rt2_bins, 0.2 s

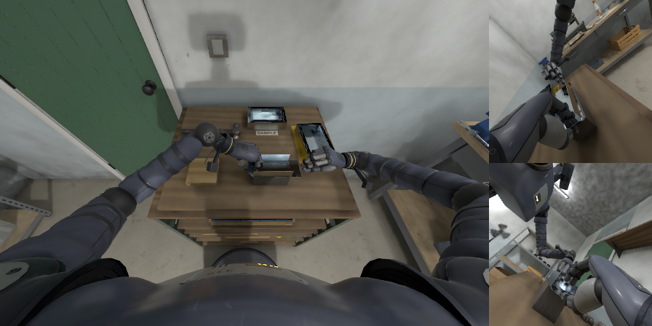R 442 -229 104, -3 88 -48, -8 48 87, 20, tips 15 29 124, 24 65 125, 6 64 125, -10 40 66, -22 39 59. L 443 -31 92, 0 -21 -98, 1 98 -21, 0, tips 15 -36 123, 22 -49 123, 6 -50 123, -10 -41 57, -22 -41 52. Base. Head 0 56. Camera 119 -1 614, 56 0 -83, 0 -100 0

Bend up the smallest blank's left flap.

0 128 137 115 138 137 117 200 128 128 128 128 128 128 128 128 128 128 128 128 128 128 128 128 126 129 178 128 128 255 128 128 128 128 127 130 128 128 128 128 128 128 128 128 128 128 128 128 128 128
